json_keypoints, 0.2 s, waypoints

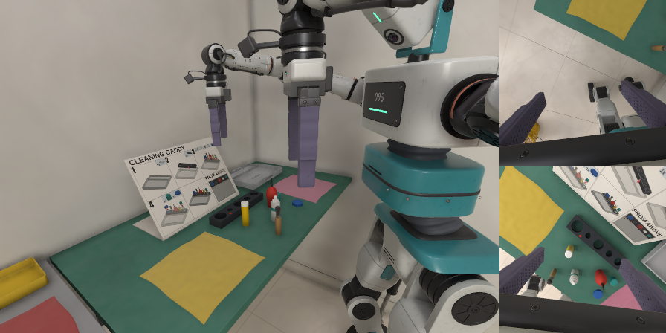R 587 -165 318, 0 0 -100, 0 -100 0, 128. L 375 231 346, 0 0 -100, 0 -100 0, 128. Base. Camera 434 637 480, 7 -95 -32, -100 -6 -5
{"right": {"points": [586.9, -165.1, 438.5, 587.0, -91.1, 318.5, 587.0, -239.1, 318.5]}, "left": {"points": [374.9, 230.7, 465.6, 375.0, 156.7, 345.6, 374.9, 304.7, 345.6]}, "base": [0.0, 0.0, 0.000]}

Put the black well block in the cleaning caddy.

{"right": {"points": [582.2, -170.4, 423.5, 592.6, -97.1, 303.5, 572.0, -243.7, 303.5]}, "base": [-0.1, 0.0, 0.000]}
